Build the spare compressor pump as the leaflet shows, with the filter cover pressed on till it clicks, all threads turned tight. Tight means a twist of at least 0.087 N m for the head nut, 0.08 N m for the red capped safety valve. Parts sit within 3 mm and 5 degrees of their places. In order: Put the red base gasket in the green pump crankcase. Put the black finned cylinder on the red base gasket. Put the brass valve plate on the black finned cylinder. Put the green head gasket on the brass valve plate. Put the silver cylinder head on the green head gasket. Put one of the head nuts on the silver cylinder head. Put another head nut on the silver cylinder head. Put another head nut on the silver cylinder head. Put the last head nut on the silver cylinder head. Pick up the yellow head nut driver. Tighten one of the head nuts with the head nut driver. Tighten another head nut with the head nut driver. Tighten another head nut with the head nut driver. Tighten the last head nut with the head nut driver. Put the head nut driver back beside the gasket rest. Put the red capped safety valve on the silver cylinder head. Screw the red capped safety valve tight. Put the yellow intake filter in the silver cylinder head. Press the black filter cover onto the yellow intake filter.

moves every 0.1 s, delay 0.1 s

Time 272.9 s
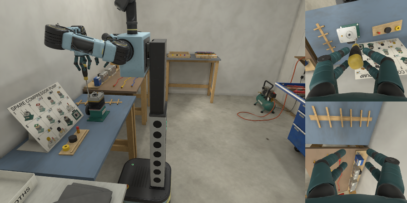C526 R392595623465593514406466492046t518469631i519531631m481531631r481469631e474547660 L389581535500600500472500404027t518522631i519478631m481478631r481522631e394528458

Lt500496500i500505500m500504500r500496500
Lt500496500i500505500m500504500r500496500
Lt500496500i500505500m500504500r500496500
Lt500496500i500505500m500504500r500496500
L502499498500502500500t500496500i500505500m500504500r500496500
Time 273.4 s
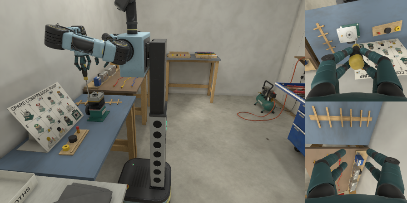C526 R392595624465593514406466492046t518469631i519531631m481531631r481469631e474547660 L389581535500600500473500404013t518515631i519486631m481484631r481516631e394528458

L502499498500507500500t501500500m500504500r500496500
L501500498501515500500i500502499m500499500r500497500
L501500499501526500500t500497499i500507497m500504498r500495498
L501500499500537500500t500493498i500512495m500509496r500490496
L501499499500549500500t500495499i500509497m500507498r500493497
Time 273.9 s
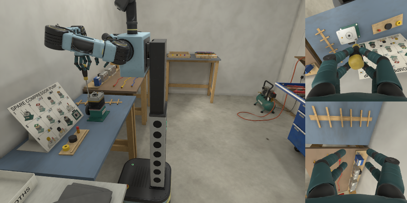C526 R392595624465593514406466492046t518469631i519531631m481531631r481469631e474547660 L389581535500600500458500409010t519514631i519487632m481487631r481514631e394529458

L501499499500559500500t500495499i500509497m500506498r500492497
L501499499500565500500t500495498i500510496m500507497r500491496
L501499499500567500500t500494498i500512495m500508497r500489496
L501499499500567500500t499494497i500513494m500509496r500488495
L501499498501567500500t499493497m500510496e499506500
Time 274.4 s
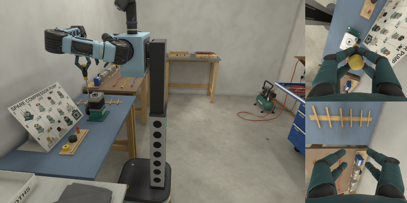C526 R392595624465593514406466492046t518469631i519531631m481531631r481469631e474547660 L389582535501600500403500476006t519511631i519489631m481489630r481512631e393533459

L501499498501567500500i500513494
L502499498501567501500t500494497
L502499499500567501500
L501499499500567500500
L501499499500567500500
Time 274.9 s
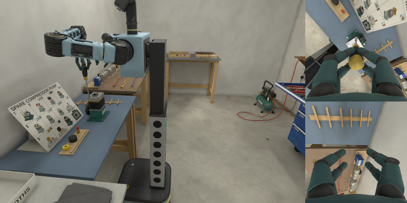C526 R392595624465593514406466492046t518469631i519531631m481531631r481469631e474548660 L389582535500600500431500572005t519511630i519489631m481489630r481512630e392536459

L501499499500567500500
L501499498500567500500
L501499499501567500500
L501500498501567500500
L501499498501567500500e500502500
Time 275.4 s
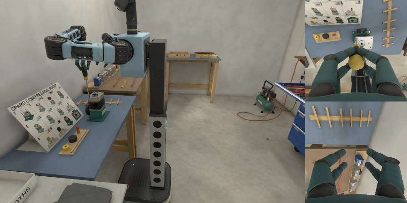C526 R392595624465593514406466492046t518469631i519531631m481531631r481469631e474548660 L389581535501600500527500596005t519511630i519490631m481490630r481512630e391540460

L501499498500567500500
L501499499500567500500
L501499499501568500500
L502500499501568500500e500502500
L502499498500567500500e501493498
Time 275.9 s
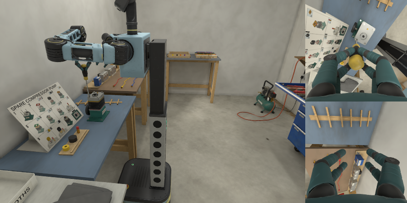C526 R392595624465593514406466492046t518469631i519531631m481531631r481469631e474548660 L389581535500600500594500535005t519511630i519490631m481490630r481512630e391542460

L501499498500567500500
L501499499500567500500
L501499499501567500500
L501499499500567500500
L501499498500563500500
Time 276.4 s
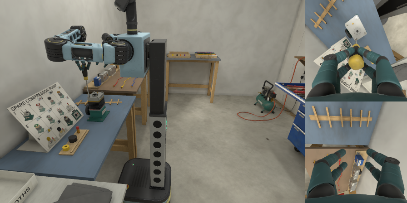C526 R392595624465593514406466492046t518469631i519531631m481531631r481469631e474548660 L389582535500600500570500428005t519511630i519490631m481490630r481512630e391541460

L501499499500544500500
L501499499500522500500
hold
Lt499496499i500509496m500505498r500493497
hold
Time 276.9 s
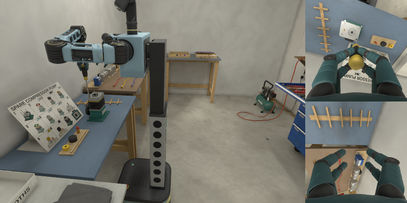C526 R392595624465593514406466492046t518469631i519531631m481531631r481469631e474548660 L389581535500600500517500401005t519511630i519490631m481490630r481512630e391543460

Lt500497499i500507497m500504498r500494498
Lt500499499i500502499m500502499r500498499
L501500499t500501500i500499500m500499500r500501500
L502503499t500503500i500497500m500497500r500503500
L502505499500498500500t500505500i500495500m500495500r500504500
L501508498500493500500t500510500i500488500m500489501r500509500
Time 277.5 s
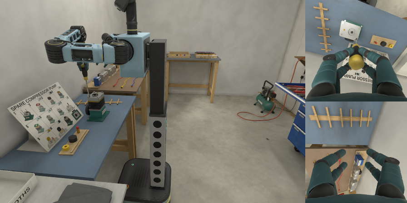C526 R392595624465593514406466492046t518469631i519531631m481531631r481469631e474548660 L389582535500600500517500401009t519513630i519488631m481488630r481514631e391543460

L501510498500485500500i500489500m500491501r500509500
L501510498501474500500t500505501i500494500r500505500
L501508499501463500500e501498497
L501505499500451500500e501495497
L501502499500441500500e500496501
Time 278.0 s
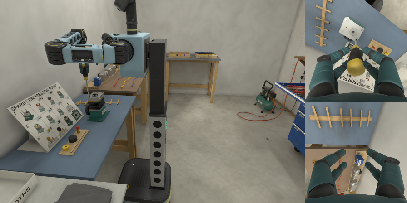C526 R392595624465593514406466492046t518469631i519531631m481531631r481469631e474548660 L389585535500600500539500408029t519523631i519477631m481478631r481523631e391544459

L501500499500435500500
L501500499500433500500
L501500498500433500500
L501499498500433500500
L501499498500433501500
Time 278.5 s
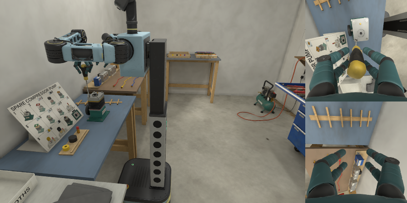C526 R392595623465593514406466492046t518469631i519531631m481531631r481469631e474547660 L389587535501600500599499487029t519523631i519477631m481478631r481523631e391543459

L501499499500433501500e501492500
L501499499500433500500
L501499499500433500500
L501500499500433500500
L501500499500433500500
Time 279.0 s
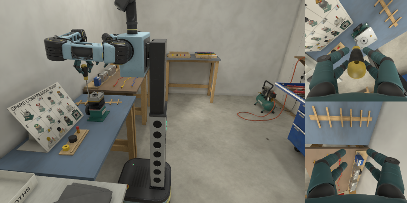C526 R392595624465593514406466492046t518469631i519531631m481531631r481469631e474547660 L389586535500600500561500579029t519523631i519477631m481478631r481523631e391540459

L501500498500433500500
L501499498500433500500
L502499498500433500500e502490499
L502499499500433500500
L501499499500433500500
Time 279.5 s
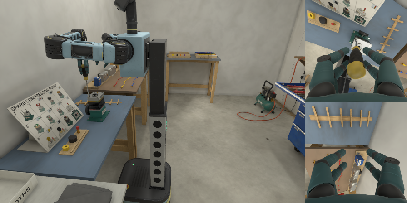C526 R392595623465593514406466492046t518469631i519531631m481531631r481469631e474547660 L389586535500600500462500593029t519523631i519477631m481478631r481523631e392538458

L501499499500433500500
L501498499500433500500
L501497499500433500500
L501494499500434500500
L501492499500433500500
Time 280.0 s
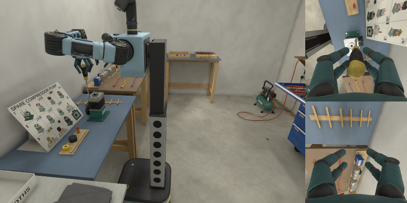C526 R392595624465593514406466492046t518469631i519531631m481531631r481469631e474548660 L389586535500600500401500514029t519523631i519477631m481478631r481523631e393534458

L501491498500433500500
L501490498500433500500
L501492499500433500500e504485501
L501494499500437500500
L501496499500456500500
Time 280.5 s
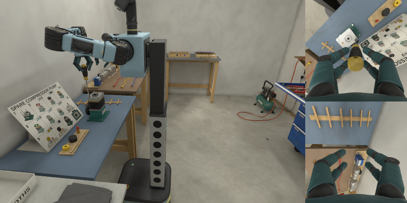C526 R392595624465593514406466492046t518469631i519531631m481531631r481469631e474548660 L389582535500600500438500421029t519523631i519477631m481478631r481523631e394529458

hold
hold
L501500498
hold
Lt500494500i500505500m500505500r500495500
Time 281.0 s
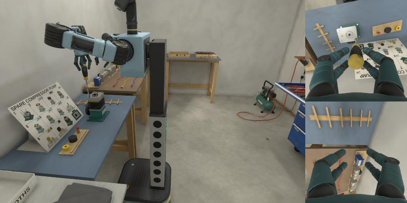C526 R392595624465593514406466492046t518469631i519531631m481531631r481469631e474548660 L389581535500600500473500404029t519523631i519477631m481478631r481523631e395526458

hold
L501500499500499500500t500494500i500505500m500505500
Lt500494500i500505500m500505500r500495500
Lt500494500i500505500m500505500
Lt500494500i500505500m500505500r500496500
